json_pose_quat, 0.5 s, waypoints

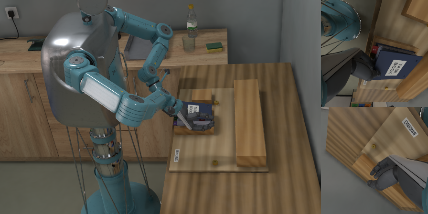R 528 -199 1028, 100 0 0, 0 0 -100, 17, tips 15 31 124, 21 63 125, 4 63 125. L 379 -14 944, 81 -53 -24, 26 -4 96, 0, tips 15 -39 124, 22 -50 125, 5 -52 124. Base. Camera 599 -1634 2138, -15 80 -58, 99 11 -10
{"right": {"position": [0.528, -0.199, 1.028], "rotation": [0.499, -0.502, 0.500, -0.499], "gripper": 0.017, "thumb": [0.015, 0.031, 0.124], "index": [0.021, 0.063, 0.125], "middle": [0.004, 0.063, 0.125]}, "left": {"position": [0.379, -0.014, 0.944], "rotation": [0.558, 0.671, 0.412, 0.261], "gripper": 0.000, "thumb": [0.015, -0.039, 0.124], "index": [0.022, -0.050, 0.125], "middle": [0.005, -0.052, 0.124]}, "base": [0.000, 0.000, 0.000]}

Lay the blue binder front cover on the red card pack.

{"right": {"thumb": [0.015, 0.031, 0.125]}, "left": {"position": [0.380, -0.014, 0.937], "rotation": [0.543, 0.680, 0.431, 0.238], "thumb": [0.023, -0.078, 0.100], "index": [0.018, -0.026, 0.112], "middle": [0.005, -0.041, 0.118]}}
